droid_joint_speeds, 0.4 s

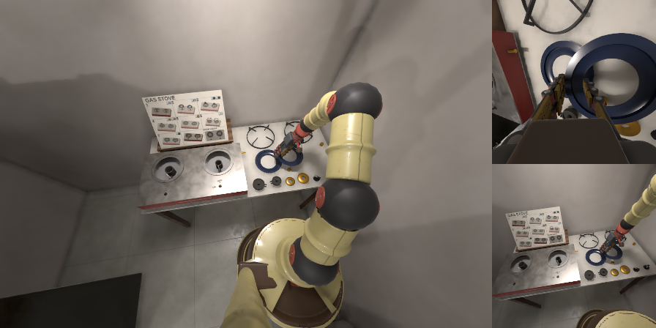R joints 10 30 32 86 30 43 -44, 594 -4 87, -6 36 -93, 16 -92 -36, 38. Torso joints 243. Base. Camera 45 192 956, 48 1 -88, 3 -100 0

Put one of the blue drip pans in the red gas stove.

[-0.49, -0.24, 0.04, 0.22, 0.15, -0.18, 0.33, 0.80, 0.000, 0.000, 0.000, 0.000]
